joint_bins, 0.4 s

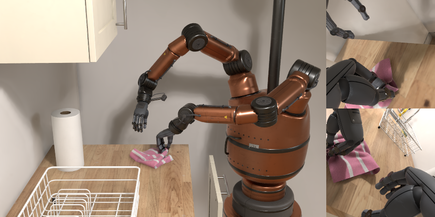R joints -12 58 -60 100 -80 -56 53, 532 -307 994, 6 5 -100, 88 47 7, 40, tips 13 13 105, 18 66 105, 3 66 105, -10 66 102. L joints 14 100 69 76 -105 48 2, 524 -172 929, 1 -1 -100, -41 91 -2, 0, tips 15 -32 106, 15 -45 106, 5 -39 105, -10 -39 103. Torso joints 238. Camera 1668 1024 1694, -65 -68 -33, -72 69 -1

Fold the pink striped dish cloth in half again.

128 128 128 128 128 128 128 126 128 128 128 128 128 128 128 128 128 128 128 128 130 113 137 141 118 134 159 0 128 128 128 129 129 127 128 128 128 128 128 128 128
